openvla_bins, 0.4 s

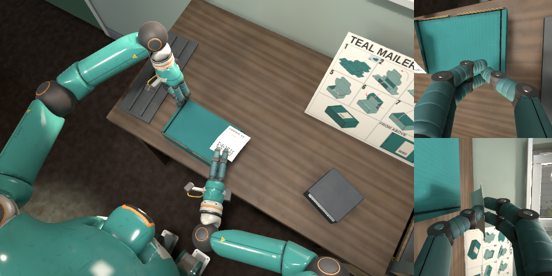R 42 45 922, 19 -89 42, -3 -43 -90, 0, tips 0 -6 145, 12 7 146, -12 7 146. L -83 -115 975, 21 57 79, -71 -47 53, 0, tips 0 6 145, 12 -3 146, -12 -3 146. Base. Camera 1042, -8 -31 -95

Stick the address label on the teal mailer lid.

117 121 131 127 127 126 0 128 128 128 128 128 128 128 128 128 128 128 128 128 128 128 0 128 128 128 128 128 128 128 128 128 128 128 128
